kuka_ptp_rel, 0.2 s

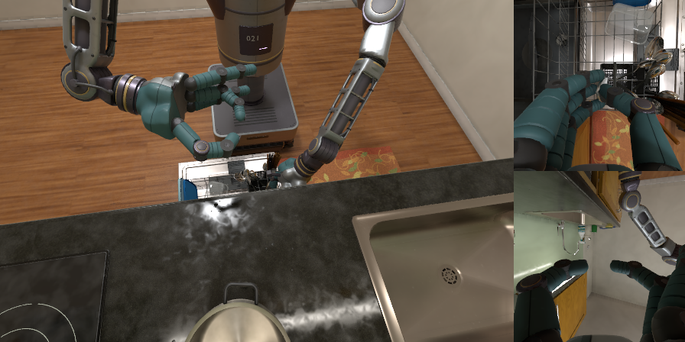R joints -3 53 -40 87 -91 -90 -54, 824 -140 1023, 32 92 -22, -95 32 -6, 44, tips 0 -38 208, 37 164 206, 0 35 210, -37 164 207. L joints 23 91 36 62 -52 36 19, 820 -26 503, 9 -45 -89, -100 -2 -9, 0, tips 0 13 231, 37 -1 231, 0 -15 236, -37 2 229. Torso joints 23. Camera 1180 -171 1499, -44 9 -89, 15 99 3

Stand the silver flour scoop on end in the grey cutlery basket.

R: GRIP(44.7)
L: PTP_REL {A1 -0.05, A2 1.24, A3 -0.12, A4 -1.34, A5 0.17, A6 -0.16, A7 -0.87}
L: GRIP(0.0)
